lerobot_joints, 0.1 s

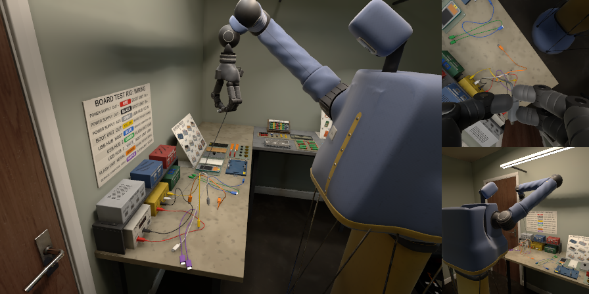R joints 133 36 -100 125 -83 37 45, 560 -125 522, 1 1 -100, -68 73 0, 0, tips 0 -15 160, 15 5 161, -15 12 160. Torso joints 796. Base. Camera 532 771 739, 4 -92 -38, -100 -6 5
{"j1.pos": 133.2, "j2.pos": 36.5, "j3.pos": -99.9, "j4.pos": 125.4, "j5.pos": -83.0, "j6.pos": 36.8, "j7.pos": 45.3, "grip.pos": 0, "thumb_x.pos": 0.0, "thumb_y.pos": -14.6, "thumb_z.pos": 160.1, "index_x.pos": 15.2, "index_y.pos": 5.0, "index_z.pos": 161.4, "middle_x.pos": -15.2, "middle_y.pos": 11.7, "middle_z.pos": 159.7, "t1.pos": 796.1, "forward.pos": 0.0, "left.pos": 0.0, "turn_left.pos": 0.0}

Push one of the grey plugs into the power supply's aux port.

{"j1.pos": 138.2, "j2.pos": 35.5, "j3.pos": -101.9, "j4.pos": 122.5, "j5.pos": -83.6, "j6.pos": 41.3, "j7.pos": 44.0, "grip.pos": 0, "thumb_x.pos": 0.0, "thumb_y.pos": 4.3, "thumb_z.pos": 147.0, "index_x.pos": 15.2, "index_y.pos": -10.6, "index_z.pos": 151.7, "middle_x.pos": -15.2, "middle_y.pos": -1.2, "middle_z.pos": 152.6, "t1.pos": 795.8, "forward.pos": 0.0, "left.pos": 0.0, "turn_left.pos": 0.0}
